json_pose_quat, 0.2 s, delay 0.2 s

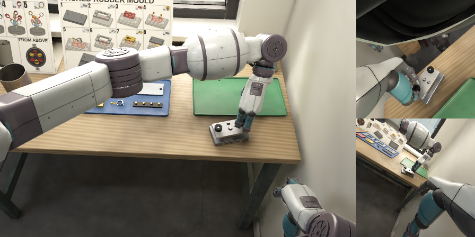R 738 199 176, 0 0 -100, 14 99 0, 119, tips 21 -14 152, 30 130 154, 6 130 155. L 723 575 68, -1 1 -100, 28 96 0, 14, tips 21 -40 153, 34 -74 154, 9 -74 153. Base. Camera 475 -55 916, 3 61 -79, 100 -4 1
{"right": {"position": [0.738, 0.199, 0.176], "rotation": [0.001, -0.068, -0.998, 0.000], "gripper": 0.119, "thumb": [0.021, -0.014, 0.152], "index": [0.030, 0.130, 0.154], "middle": [0.006, 0.130, 0.155]}, "left": {"position": [0.723, 0.575, 0.068], "rotation": [0.004, -0.143, -0.990, -0.003], "gripper": 0.014, "thumb": [0.021, -0.040, 0.153], "index": [0.034, -0.074, 0.154], "middle": [0.009, -0.074, 0.153]}, "base": [0.000, 0.000, 0.000]}

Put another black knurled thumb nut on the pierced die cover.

{"left": {"rotation": [0.005, -0.143, -0.990, -0.004], "gripper": 0.020, "thumb": [0.020, -0.036, 0.153], "index": [0.035, -0.078, 0.154], "middle": [0.009, -0.079, 0.154]}}
